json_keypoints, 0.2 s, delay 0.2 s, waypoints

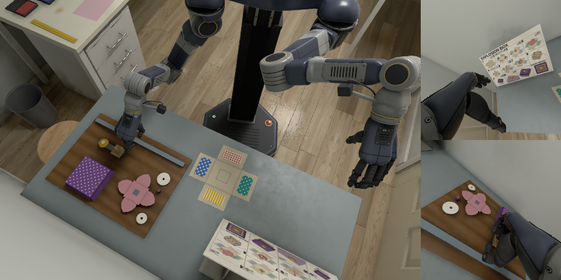R 458 -417 99, 0 -1 -100, 94 -33 1, 15, tips 17 26 107, 17 68 108, 6 44 74, -9 40 66, -21 39 59. L 556 233 381, 0 0 -100, -100 0 0, 96, tips 15 12 123, 21 -106 124, 4 -106 125, -13 -107 122, -28 -104 102. Base. Camera 854 -92 1020, -43 -5 -90, -14 99 1
{"right": {"points": [457.5, -416.3, 218.7, 441.5, -411.2, 98.6, 474.6, -422.7, 98.8], "thumb": [17.4, 25.6, 106.6], "index": [17.1, 67.6, 107.9], "middle": [6.2, 43.7, 73.7], "ring": [-9.5, 40.2, 65.9], "little": [-21.4, 38.8, 59.2]}, "left": {"points": [556.5, 232.8, 500.7, 498.3, 232.9, 380.8, 614.3, 232.9, 380.6], "thumb": [15.1, 12.0, 123.1], "index": [21.1, -105.7, 124.2], "middle": [4.0, -106.2, 125.3], "ring": [-12.5, -106.9, 121.5], "little": [-28.1, -104.4, 102.2]}, "base": [0.0, 0.0, 0.000]}

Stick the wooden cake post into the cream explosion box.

{"right": {"points": [470.4, -497.6, 213.6, 454.8, -492.9, 93.4, 487.8, -504.5, 93.7], "thumb": [17.6, 25.9, 106.6], "index": [16.7, 68.0, 108.0], "middle": [6.2, 43.6, 74.5], "ring": [-9.5, 40.2, 66.0], "little": [-21.2, 39.1, 58.7]}, "left": {"points": [556.3, 232.9, 500.7, 498.1, 233.0, 380.8, 614.1, 233.0, 380.7]}, "base": [0.0, 0.4, 0.001]}
